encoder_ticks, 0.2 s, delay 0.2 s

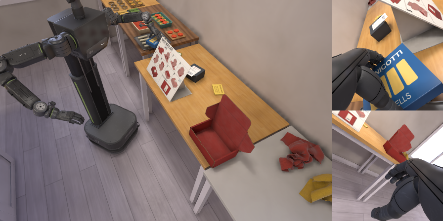R joints 90 125 -128 116 156 -27 -102, 276 -426 937, 31 19 -93, 81 46 36, 60, tips 12 3 104, 18 76 106, 4 75 105, -10 76 102, -23 75 92. L joints -53 37 63 117 83 -69 -33, 248 516 970, 1 0 -100, -98 18 -1, 81, tips 13 17 100, 17 -96 101, 4 -95 102, -10 -95 100, -23 -88 86. Torso joints 794. Base. Camera 1067 -798 1884, -30 57 -77, 88 48 1
3075,3465,588,3366,3820,1735,887,60,12,3,104,18,76,106,4,75,105,-10,76,102,-23,75,92,1443,2472,2765,3384,2989,1267,1674,81,13,17,100,17,-96,101,4,-95,102,-10,-95,100,-23,-88,86,794,0,0,2048

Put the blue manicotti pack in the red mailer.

3075,3463,588,3366,3821,1737,888,60,12,3,104,19,75,105,4,75,105,-10,76,102,-24,77,91,1443,2474,2763,3384,2988,1267,1676,81,11,5,103,17,-80,105,3,-87,103,-10,-89,101,-23,-88,85,794,68,-91,2190
